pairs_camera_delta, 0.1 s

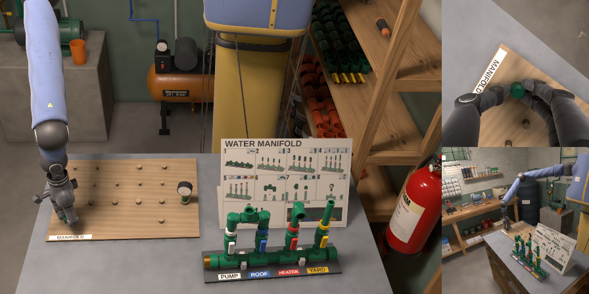R -488 225 1552, -7 71 70, -57 -60 56, 19, tips 0 -20 176, 15 21 178, -15 21 178. Base. Camera 2092, 5 -73 -68

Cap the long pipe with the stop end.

position x=+0 y=-3 z=-2 grip=-15 thumb thumb_x=+0 thumb_y=+10 thumb_z=-4 index index_x=+0 index_y=-11 index_z=-4 middle middle_x=+0 middle_y=-9 middle_z=-3 | base forward=+0 left=+0 turn_left=+0.0
